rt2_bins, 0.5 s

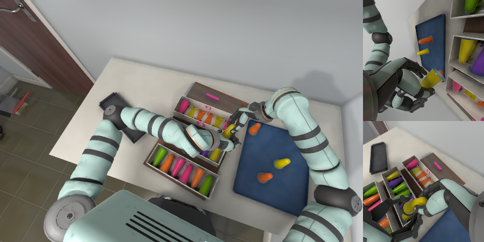R 505 -104 193, -62 37 -69, 78 34 -53, 17, tips 13 24 104, 18 54 105, 3 54 105. L 478 -94 178, 75 -7 -66, 25 95 18, 37, tips 12 -14 104, 18 -64 105, 3 -65 105. Base. Camera 237 -29 760, 39 17 -91, 31 -95 -5

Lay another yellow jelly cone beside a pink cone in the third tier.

0 128 128 128 128 128 128 247 128 128 128 128 128 128 128 128 128 128 128 127 128 128 128 185 128 124 128 128 133 128 128 132 128 128 128 128
